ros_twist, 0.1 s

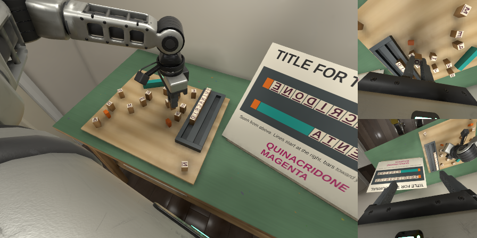R 402 28 463, 0 0 -100, 0 100 0, 110. L 404 246 99, 0 0 -100, 59 81 0, 17. Base. Head 32 53. Camera 103 39 495, 51 31 -80, 52 -85 0

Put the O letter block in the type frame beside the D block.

right_twist: {linear: {x: 0.000, y: 0.000, z: 0.000}, angular: {x: 0.00, y: 0.00, z: 0.00}}
right_gripper: {position: 0.110}
left_twist: {linear: {x: -0.003, y: -0.060, z: 0.004}, angular: {x: -0.01, y: -0.01, z: -1.88}}
left_gripper: {position: 0.010}
cmd_vel: {linear: {x: 0.000, y: 0.000}, angular: {z: 0.00}}
head: {pan: 0.00, tilt: 0.00}
